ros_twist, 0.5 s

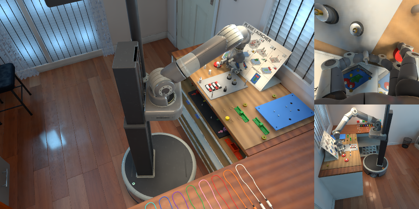R 554 427 836, -4 4 -100, -71 71 5, 10, tips 0 -19 157, 30 94 176, 0 14 159, -30 95 176. Base. Camera 85 -848 1955, -5 65 -76, 100 1 -5

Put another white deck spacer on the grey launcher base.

twist: {linear: {x: -0.013, y: 0.003, z: 0.065}, angular: {x: 0.00, y: 0.00, z: 0.01}}
gripper: {position: 0.023}
thumb: {thumb_x: 0.000, thumb_y: -0.022, thumb_z: 0.003}
index: {index_x: 0.000, index_y: 0.014, index_z: -0.007}
middle: {middle_x: 0.000, middle_y: 0.027, middle_z: 0.005}
ring: {ring_x: 0.000, ring_y: 0.014, ring_z: -0.007}
cmd_vel: {linear: {x: 0.000, y: 0.000}, angular: {z: 0.000}}
